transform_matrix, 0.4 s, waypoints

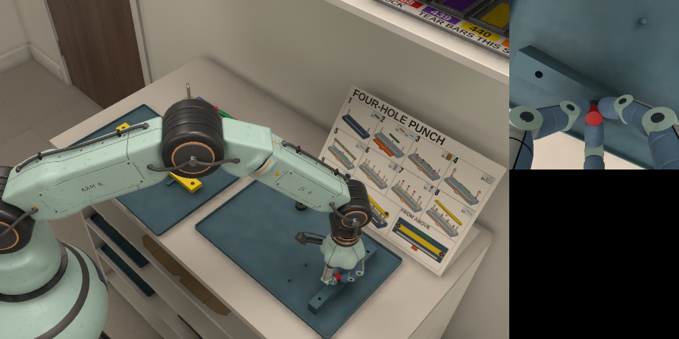R 482 -412 57, 0 0 -100, 100 2 0, 10, tips 0 -13 146, 11 6 146, -12 7 146. Base. Camera -129 -757 1125, 49 48 -73, 70 -71 0
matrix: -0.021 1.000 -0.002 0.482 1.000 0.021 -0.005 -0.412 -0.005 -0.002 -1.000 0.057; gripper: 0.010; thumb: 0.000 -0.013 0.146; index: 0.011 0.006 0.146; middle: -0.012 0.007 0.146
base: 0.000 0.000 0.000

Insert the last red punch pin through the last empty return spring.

matrix: -0.021 1.000 -0.001 0.482 1.000 0.021 -0.012 -0.411 -0.012 -0.001 -1.000 0.074; gripper: 0.000; thumb: 0.000 -0.001 0.140; index: -0.004 -0.002 0.137; middle: 0.003 -0.001 0.137
